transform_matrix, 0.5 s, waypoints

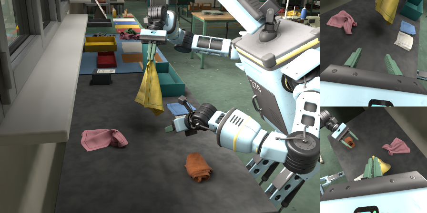R 588 -91 351, 22 56 -80, 93 -36 1, 3. L 522 146 136, 27 -78 -57, -94 -33 1, 68. Base. Camera 792 1245 710, -17 -90 -40, -98 18 2
right matrix: 0.280 0.934 0.219 0.588 0.748 -0.356 0.560 -0.091 0.601 0.007 -0.799 0.351; gripper: 0.003
left matrix: 0.192 -0.944 0.268 0.522 -0.533 -0.330 -0.779 0.146 0.824 0.007 -0.567 0.136; gripper: 0.068
base: 0.000 0.000 0.000

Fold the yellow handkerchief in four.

right matrix: 0.053 0.998 0.043 0.578 0.810 -0.068 0.582 -0.090 0.584 0.004 -0.812 0.345; gripper: 0.004
left matrix: 0.114 -0.974 0.198 0.541 -0.489 -0.229 -0.842 0.147 0.865 -0.001 -0.502 0.132
